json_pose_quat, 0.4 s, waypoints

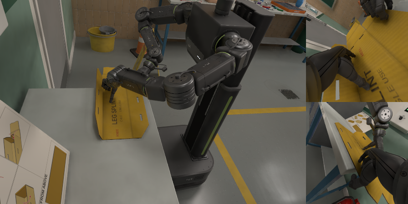R 361 -34 797, 25 23 -94, 70 63 34, 26, tips 13 13 91, 13 65 91, 5 37 62, -9 34 55, -18 33 50. L 519 22 810, 20 0 -98, 0 100 0, 61, tips 12 11 103, 11 -88 104, 5 -37 62, -8 -34 56, -18 -33 50. Base. Camera 607 810 1460, -29 -71 -65, -96 25 15
{"right": {"position": [0.361, -0.034, 0.797], "rotation": [0.071, 0.402, 0.899, 0.157], "gripper": 0.026, "thumb": [0.013, 0.013, 0.091], "index": [0.013, 0.065, 0.091], "middle": [0.005, 0.037, 0.062], "ring": [-0.009, 0.034, 0.055], "little": [-0.018, 0.033, 0.050]}, "left": {"position": [0.519, 0.022, 0.810], "rotation": [0.101, 0.001, 0.995, -0.002], "gripper": 0.061, "thumb": [0.012, 0.011, 0.103], "index": [0.011, -0.088, 0.104], "middle": [0.005, -0.037, 0.062], "ring": [-0.008, -0.034, 0.056], "little": [-0.018, -0.033, 0.050]}, "base": [0.000, 0.000, 0.000]}

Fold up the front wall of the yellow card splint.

{"right": {"position": [0.381, -0.036, 0.791], "rotation": [0.071, 0.402, 0.899, 0.160], "ring": [-0.009, 0.034, 0.056], "little": [-0.017, 0.033, 0.050]}, "left": {"position": [0.519, 0.022, 0.801], "rotation": [0.098, 0.000, 0.995, 0.007], "gripper": 0.062, "thumb": [0.014, 0.009, 0.104], "index": [0.014, -0.092, 0.102], "ring": [-0.008, -0.034, 0.055], "little": [-0.017, -0.033, 0.050]}}
